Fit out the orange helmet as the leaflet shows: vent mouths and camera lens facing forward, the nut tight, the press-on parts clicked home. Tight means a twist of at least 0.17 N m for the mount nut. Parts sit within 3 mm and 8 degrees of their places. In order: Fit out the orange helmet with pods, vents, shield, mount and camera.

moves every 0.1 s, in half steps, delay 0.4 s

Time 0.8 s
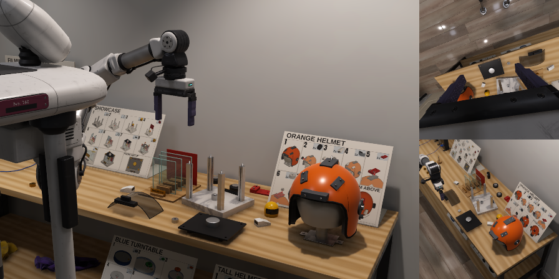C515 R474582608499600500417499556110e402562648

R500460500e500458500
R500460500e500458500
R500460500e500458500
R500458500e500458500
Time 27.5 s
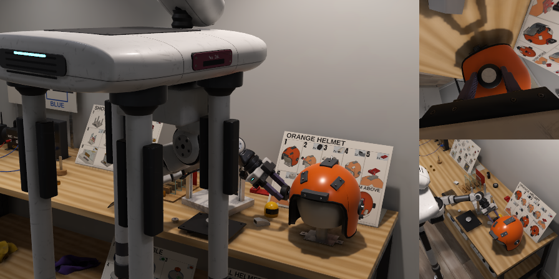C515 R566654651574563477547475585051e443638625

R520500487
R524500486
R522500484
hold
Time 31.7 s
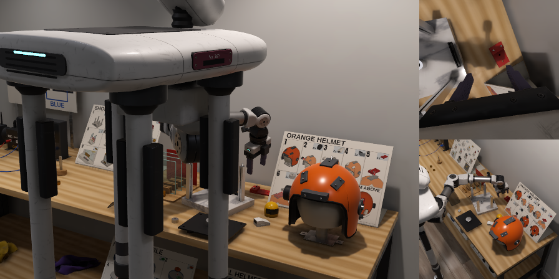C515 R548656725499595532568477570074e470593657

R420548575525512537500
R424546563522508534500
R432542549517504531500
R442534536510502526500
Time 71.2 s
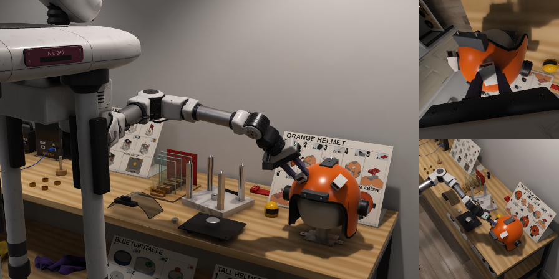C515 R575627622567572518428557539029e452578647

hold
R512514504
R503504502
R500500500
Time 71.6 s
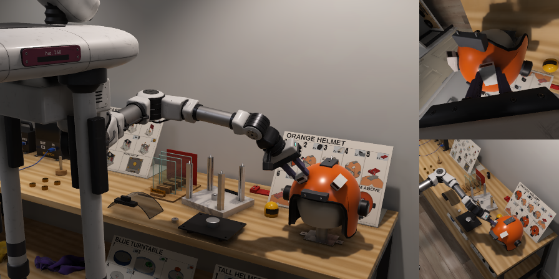C515 R575628622567572519427557539029e453579647

R498496499
R498496499
hold
hold
R500498500
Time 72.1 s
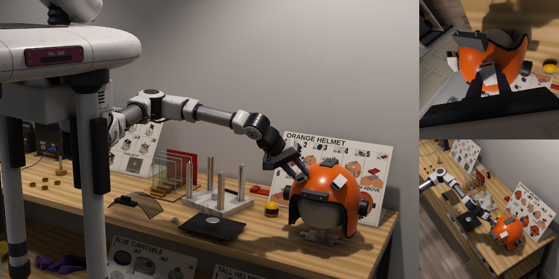C515 R575628622566572519427557539029e452578647

R500500500500500500523
hold
R500500500
hold
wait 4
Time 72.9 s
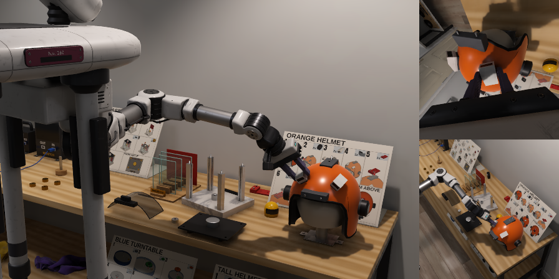C515 R575628622566572519427557539042e453578647

R485486496
R468470493
R447466497500502507500e460476509
R426474504499504517500e449472511
R405494518499506522500
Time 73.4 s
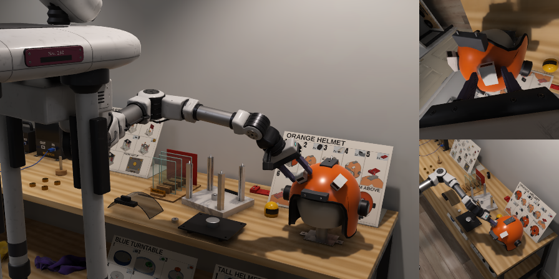C515 R575628622566572519427557539052e453578647

R390510531497508523540
R381522540499508524540
R380526541499508524540
R383530541499506522540
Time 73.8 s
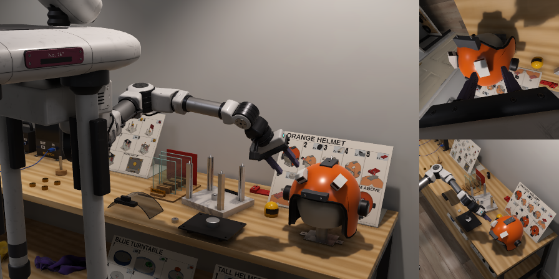C515 R562621623561577518424551540052e444573649

R383532544500504520540
R381534542501504518528
R381534542502502517500
R383534544503502515500
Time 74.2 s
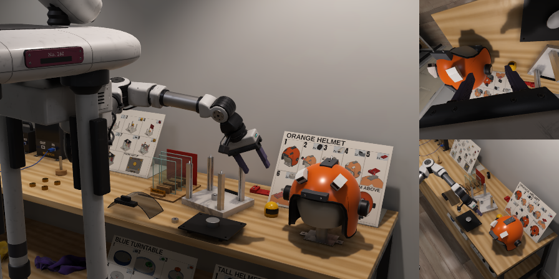C515 R537626631548586514419538544075e425570652

R383536544503502515500
R384536542503500515500
R384534542505500514500
R384534542505500514500e411506459
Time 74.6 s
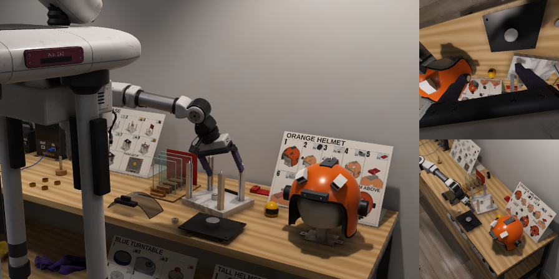C515 R515632639539591514416529546110e403569650

R385536540505498514500
R385538540504498511500
R385536540505500509500
R385536538505500509500
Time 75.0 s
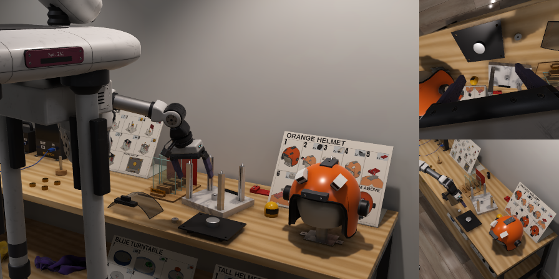C515 R487640650529594517414518548110e383569643

R385536538504498511500
R386536536504498511500
R389534536504498508500
R401532530504500505500
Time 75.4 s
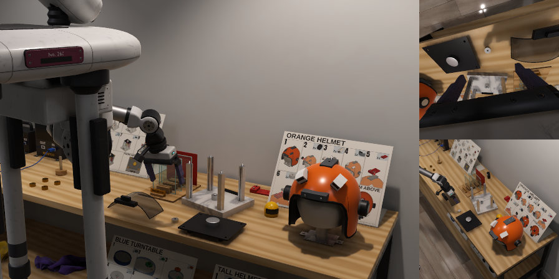C515 R463648659522596520413510548110e365570632

R413528524502500507500e463510454
R430524519e474510465
R448518515
R471510508
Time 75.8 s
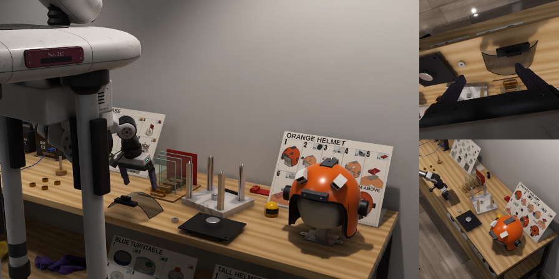C515 R441655666516596523412503547110e352570619

R490502503
hold
hold
hold
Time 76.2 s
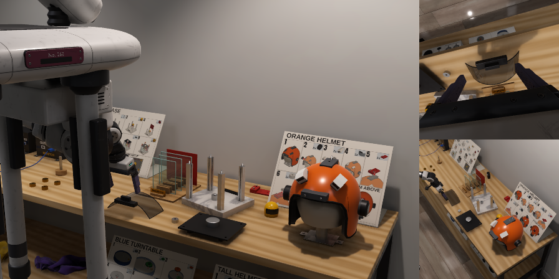C515 R425660670513596524412500547110e346572611

hold
R502514507
R505530514
R506540515
R505544514
R506540512502502501500
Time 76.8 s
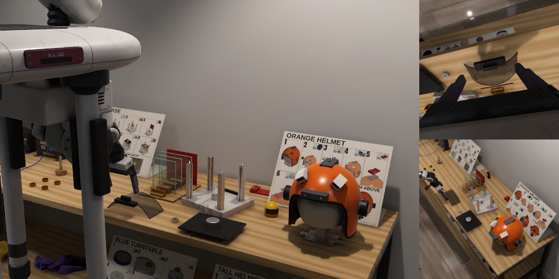C515 R425660670513596524412500547110e345572610

R505536509
R504528508
R502522507
hold
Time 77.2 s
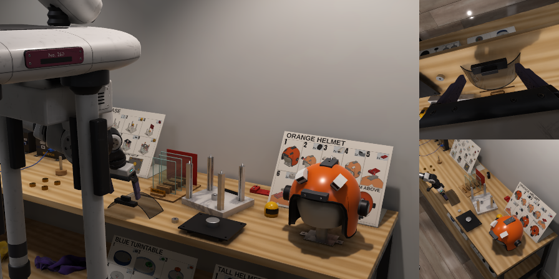C515 R426668673513596524412500547110e347577614

hold
hold
R500500500500500500460
R500502500500500500460
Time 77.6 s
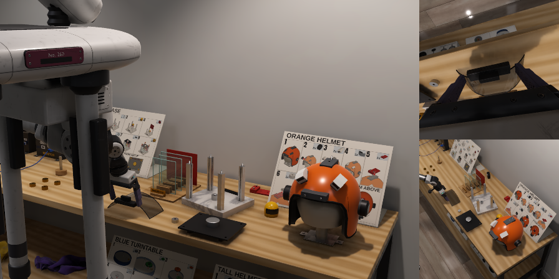C515 R427674675513596524412500548110e348581617

R500502500500500500460
hold
hold
R500500500500500500460
R500500500500500500490
